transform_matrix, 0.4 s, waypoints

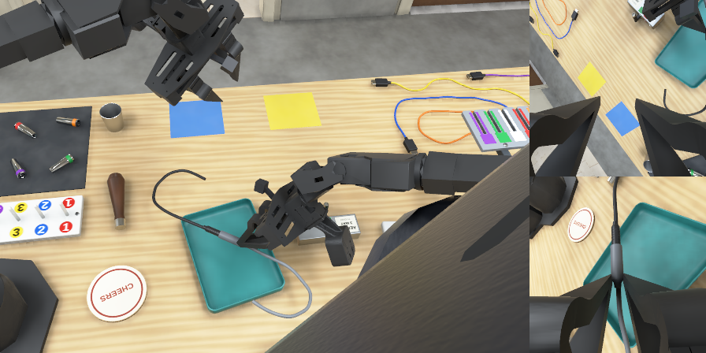R 188 79 925, -17 61 -77, 83 -33 -45, 11. L 343 127 1104, 28 -31 -91, -74 53 -42, 36. Camera -139 69 1561, 58 -2 -81, 4 -100 5
right matrix: 0.531 0.830 -0.171 0.188 0.719 -0.334 0.610 0.079 0.449 -0.447 -0.774 0.925; gripper: 0.011
left matrix: -0.612 -0.738 0.285 0.343 -0.787 0.531 -0.315 0.127 0.081 -0.417 -0.905 1.104; gripper: 0.036

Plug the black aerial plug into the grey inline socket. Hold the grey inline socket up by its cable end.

right matrix: 0.520 0.837 -0.172 0.186 0.734 -0.334 0.592 0.079 0.438 -0.434 -0.787 0.883; gripper: 0.002
left matrix: -0.612 -0.736 0.290 0.342 -0.787 0.533 -0.310 0.126 0.074 -0.418 -0.905 1.105; gripper: 0.035
